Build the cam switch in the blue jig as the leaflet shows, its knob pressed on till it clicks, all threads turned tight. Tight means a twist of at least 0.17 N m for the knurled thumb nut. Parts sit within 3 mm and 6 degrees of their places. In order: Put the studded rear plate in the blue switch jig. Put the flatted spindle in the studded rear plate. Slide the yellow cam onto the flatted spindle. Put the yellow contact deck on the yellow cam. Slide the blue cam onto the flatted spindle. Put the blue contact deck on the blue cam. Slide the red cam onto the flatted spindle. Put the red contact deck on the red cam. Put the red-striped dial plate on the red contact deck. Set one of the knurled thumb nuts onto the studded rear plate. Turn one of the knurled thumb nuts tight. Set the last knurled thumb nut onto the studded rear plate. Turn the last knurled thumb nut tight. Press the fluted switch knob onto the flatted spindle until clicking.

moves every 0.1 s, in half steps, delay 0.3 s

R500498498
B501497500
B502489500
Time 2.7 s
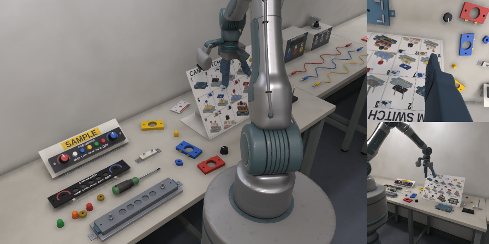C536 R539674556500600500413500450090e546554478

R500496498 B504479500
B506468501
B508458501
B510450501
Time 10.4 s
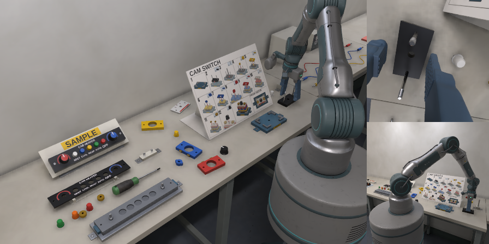C536 R620731628496600504433494574062e619597560

R500506496
hold
R500498498
hold
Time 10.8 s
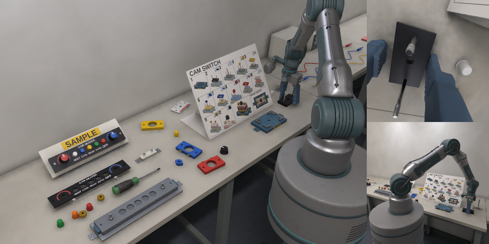C536 R620736628496600504433494574062e619600562

hold
R500498498500500500480
hold
hold
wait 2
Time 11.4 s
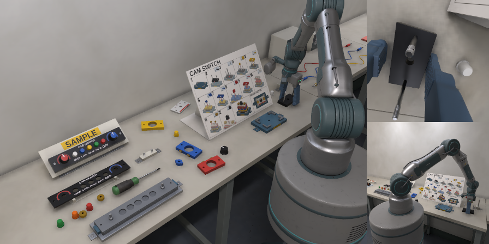C536 R620737627496600504433494574058e619600562

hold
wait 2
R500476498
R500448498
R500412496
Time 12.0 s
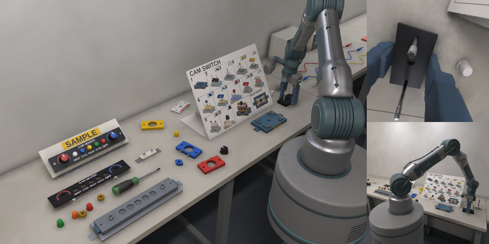C536 R620737627496600504433494574051e619600562

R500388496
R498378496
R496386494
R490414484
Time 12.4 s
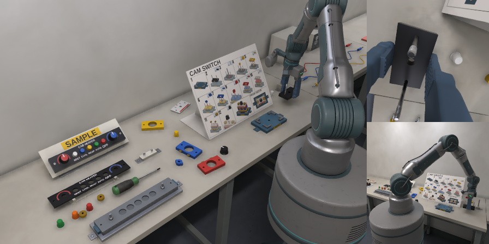C536 R620724627496600505433494574051e619594557

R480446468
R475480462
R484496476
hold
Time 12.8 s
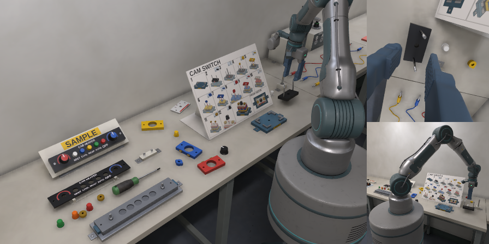C536 R619703625496600505433494574042e618582547

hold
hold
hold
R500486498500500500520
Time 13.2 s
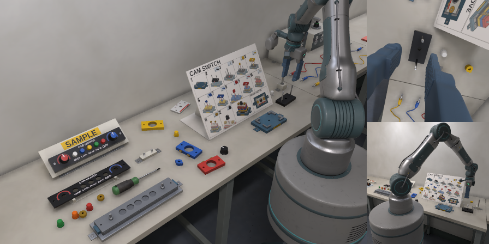C536 R616702622496600504433494574042e617579543

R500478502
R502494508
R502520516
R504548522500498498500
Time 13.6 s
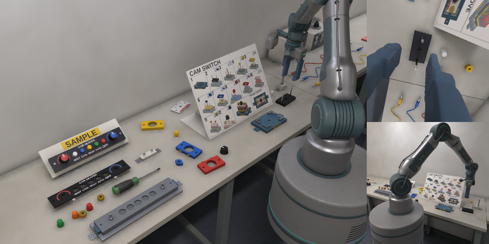C536 R616700622496600504433494574050e617578543

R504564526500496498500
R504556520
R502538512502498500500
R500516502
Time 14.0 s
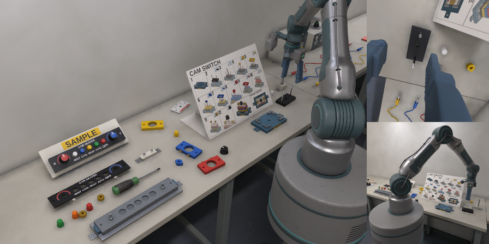C536 R617709627497600503432495573062e617585549

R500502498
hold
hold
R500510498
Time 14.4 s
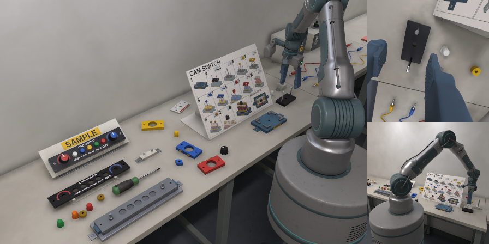C536 R618714629496600504431495573062e617588553

R500526498
R500544498
R498554496
R498556496
R500550496
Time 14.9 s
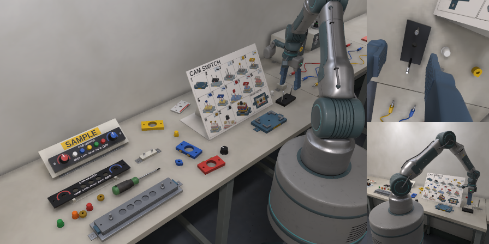C536 R618717629497600504432495573062e617589554

R500540496
R500530498
R500524498
R500520498
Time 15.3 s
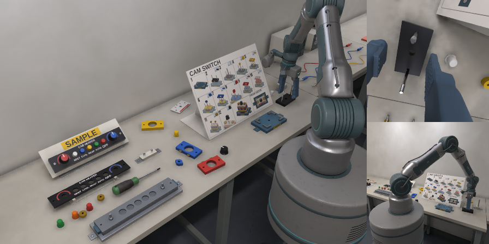C536 R618729628497600504432495573062e618596559

R500514496
R500504498
R500500498
hold
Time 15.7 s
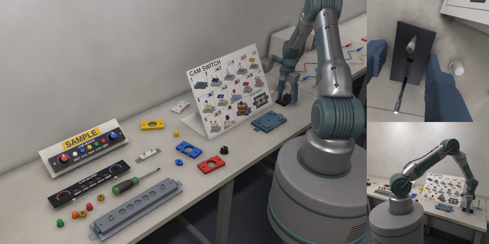C536 R618736628497600504432495573062e618600562

hold
R500498498500500500480
hold
hold
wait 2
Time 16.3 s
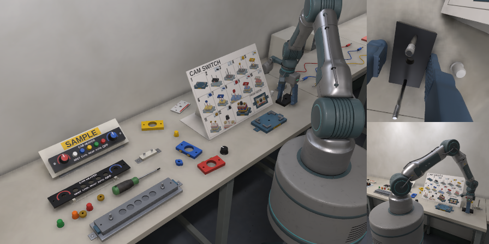C536 R618737628496600504432495573062e618600562

hold
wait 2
R500478498
R500454498
R498420496
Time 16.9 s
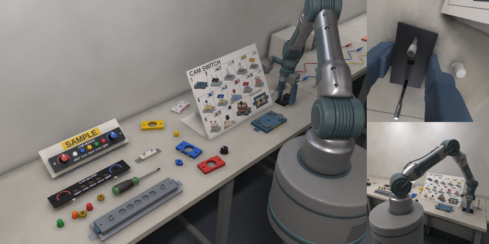C536 R618737628496600504432495573051e618600562

R498396496
R500382496
R500386496
R494406486
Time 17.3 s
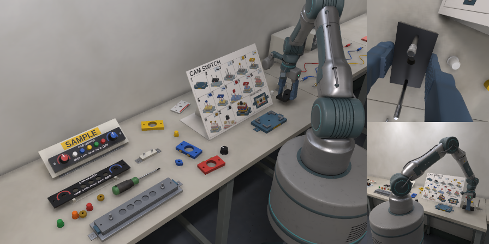C536 R618728628496600504432494573051e618595558

R484432472
R469464450500502500500
R457486431
R445508413498504500500
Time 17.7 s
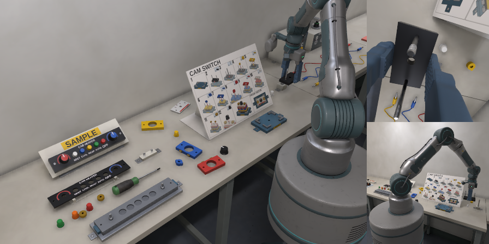C536 R617705627496600504432494573051e617583548

R439524403498504500500
R436532399498504500500
R441534401498504500500
R449542415
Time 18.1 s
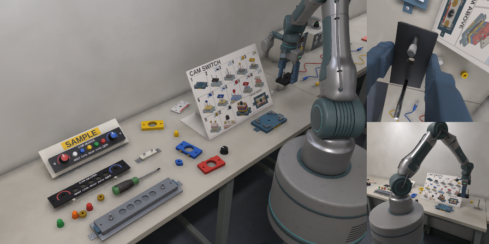C536 R607702611497600504433495574051e611573536

R457554431498502500500
R469570450
R479578466500502500500
R490566480
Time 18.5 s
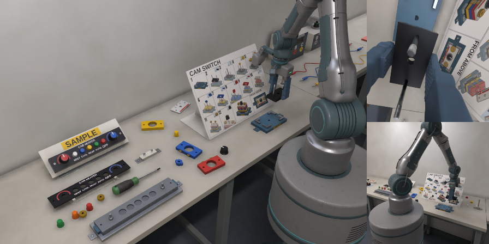C536 R595712592497600504435495576051e605571532

R496546490
R500522496
hold
hold
